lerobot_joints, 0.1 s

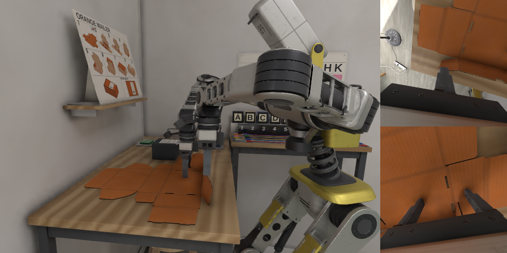R joints 106 34 -121 108 -84 65 -97, 410 -135 15, 0 0 -100, -23 -97 0, 99. L joints 107 30 -105 114 -81 86 -112, 379 108 101, 4 13 -99, -22 -97 -14, 0. Torso joints 329. Base. Camera 505 743 349, -12 -98 -18, -99 12 1
{"right_j1.pos": 105.5, "right_j2.pos": 33.7, "right_j3.pos": -121.2, "right_j4.pos": 108.0, "right_j5.pos": -83.9, "right_j6.pos": 65.0, "right_j7.pos": -97.4, "right_grip.pos": 90, "left_j1.pos": 107.4, "left_j2.pos": 30.4, "left_j3.pos": -104.8, "left_j4.pos": 113.6, "left_j5.pos": -81.5, "left_j6.pos": 86.1, "left_j7.pos": -112.4, "left_grip.pos": 0, "t1.pos": 329.1, "forward.pos": 0.0, "left.pos": 0.0, "turn_left.pos": 0.0}

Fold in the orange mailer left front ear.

{"right_j1.pos": 103.9, "right_j2.pos": 33.1, "right_j3.pos": -122.1, "right_j4.pos": 107.0, "right_j5.pos": -85.1, "right_j6.pos": 63.7, "right_j7.pos": -97.4, "right_grip.pos": 91, "left_j1.pos": 105.5, "left_j2.pos": 31.7, "left_j3.pos": -107.5, "left_j4.pos": 120.5, "left_j5.pos": -85.3, "left_j6.pos": 83.2, "left_j7.pos": -106.8, "left_grip.pos": 0, "t1.pos": 329.0, "forward.pos": -0.1, "left.pos": 0.0, "turn_left.pos": 0.0}
